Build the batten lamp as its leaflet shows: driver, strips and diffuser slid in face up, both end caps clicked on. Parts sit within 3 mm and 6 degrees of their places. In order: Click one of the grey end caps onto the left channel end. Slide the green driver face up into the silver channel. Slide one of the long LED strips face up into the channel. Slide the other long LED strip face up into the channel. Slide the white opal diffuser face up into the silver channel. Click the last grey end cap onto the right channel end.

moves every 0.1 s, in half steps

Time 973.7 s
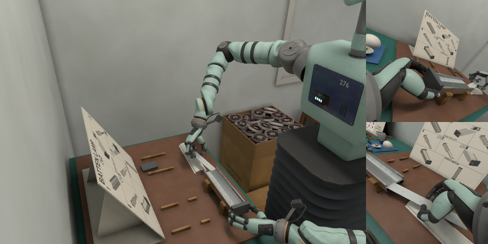C530 R515665470527589463416503445011t514523591i515554592m505537556e548587556 L544664402463525590593502537053t513493604i517427605m504427605e654647361

R516496497502514499500
R522498497498520501500
R528500495496524501500
R528500489496522501500
R524498477496512499500t499502498
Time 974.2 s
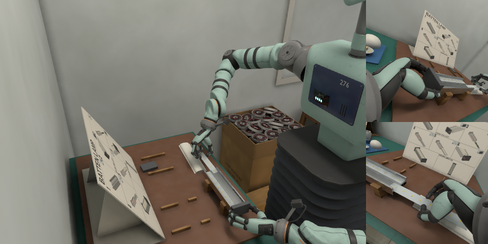C530 R521665468520588457408502461011t515523591i515554592m505537556e556598561 L544664402463525590593502537053t513493604i517427605m504427605e654647361

R518498466496504499500i500497499
R518500458e489528480
R520498453
R519496456t500501499
R517496463
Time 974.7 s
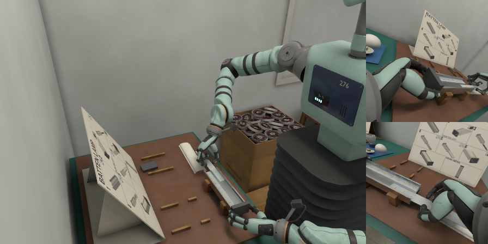C530 R525666457520587456407502462011t514523590i515554592m505537556e554606556 L544664402463525590593502537053t514493604i517427605m504427605e654647361

R514496472
R511496482
R507498489
R503498497
hold
hold
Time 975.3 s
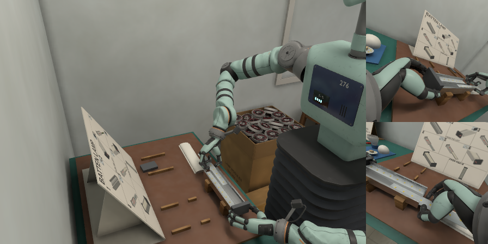C530 R527666453520587456408502462011t514523590i515554592m505537556e553609553 L544664402463525590593502537053t514493604i517427605m504427605e654647361

Ri501497499
Rt500501500i500499500
Rt500499500i500501500
Rt500498500i500502500
Rt500497500i500503500
Rt499493501i499507500m500499502
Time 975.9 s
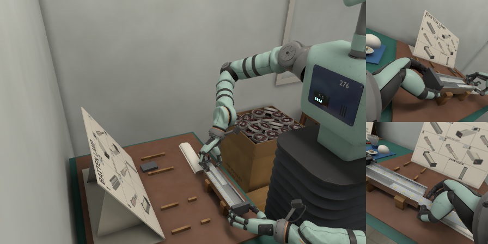C530 R527666453520587456408502462013t514521590i515556592m505537556e553609553 L544664402463525590593502537053t514493604i517427605m504427605e654647361

Rt497489501i498512499m500499504
Rt497492500m500500505
Rt499495499m500500504
hold
hold
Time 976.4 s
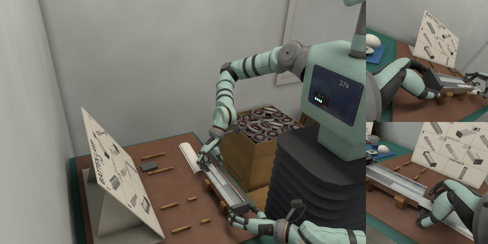C530 R527666453520587456408502462029t512511590i513568591m505537562e553609553 L544664402463525590593502537053t514493604i517427605m504427605e654647361

Rt501500500m500500501
R503496501
R499488509
R496482518500502500500
R496486527500508500500
R498492532500516500500
